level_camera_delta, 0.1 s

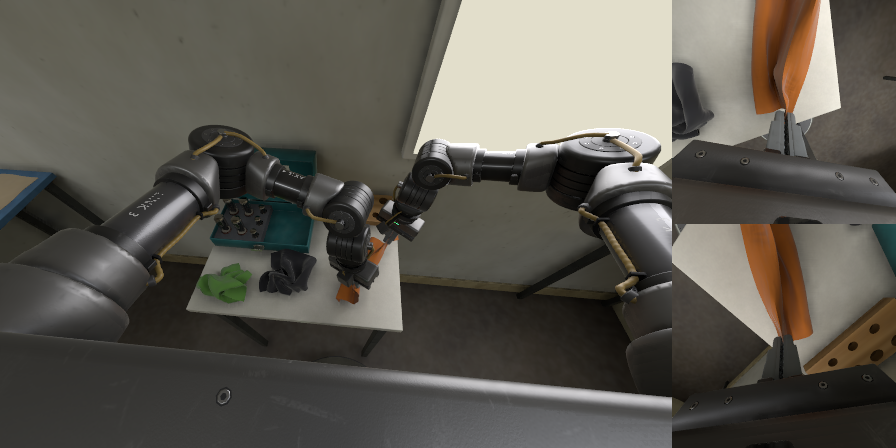R 156 619 380, -14 99 1, -80 -12 59, 2. L 54 619 246, 14 99 0, 80 -11 -59, 3. Base. Head 5 55. Camera 741, 0 82 57, 100 0 0

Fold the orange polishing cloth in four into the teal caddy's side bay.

R498475507497507502501 L488476512503508498499 B500500500 E500500
